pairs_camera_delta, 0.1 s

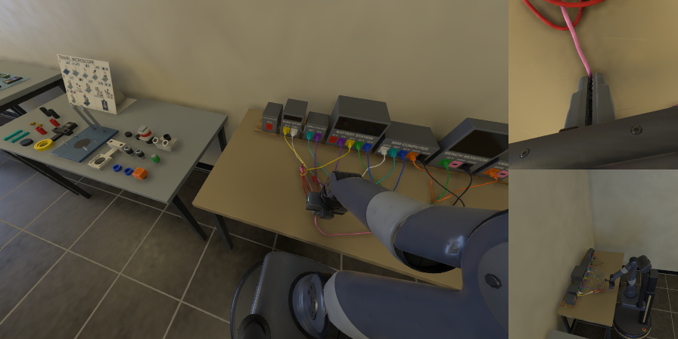R 222 150 601, 3 49 87, 99 13 -10, 3. Base. Camera 593, 0 -61 -79

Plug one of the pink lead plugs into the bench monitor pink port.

position x=+4 y=+18 z=-14 rotation rx=-0.2 ry=-4.7 rz=-6.1 grip=-3 | base forward=+0 left=+0 turn_left=+0.0
